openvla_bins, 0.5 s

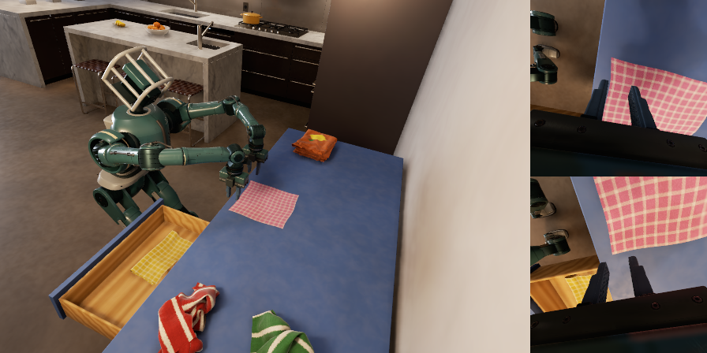R -135 80 1328, -10 81 58, 92 29 -25, 30. L -55 -27 1496, -10 81 58, 92 29 -25, 31. Base. Camera 1761, 10 -81 -57

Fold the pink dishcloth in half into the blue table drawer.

131 139 137 128 128 128 79 130 138 138 128 128 128 78 128 128 128
